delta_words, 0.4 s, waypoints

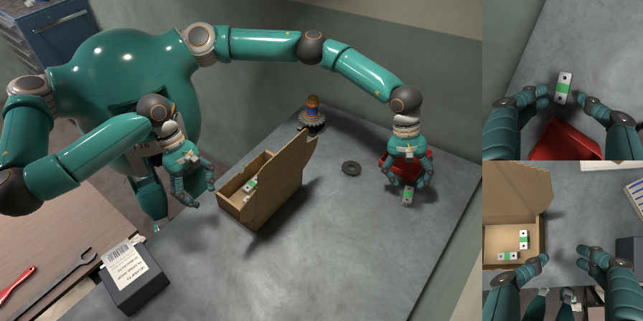R -161 607 471, 27 93 -26, -68 -1 -74, 41, tips 0 -30 146, 12 29 147, -12 29 147. L 385 707 543, 15 93 -34, -92 26 28, 42, tips 0 30 145, 12 -29 147, -12 -29 147. Base. Camera 1614, -7 72 69, 99 10 0

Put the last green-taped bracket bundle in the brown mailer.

R right 0t500500500i500500500m500500500 L right 6 down 34 near 15 tipaway 0 open 1t500500500i500500500m500500500 B500500500
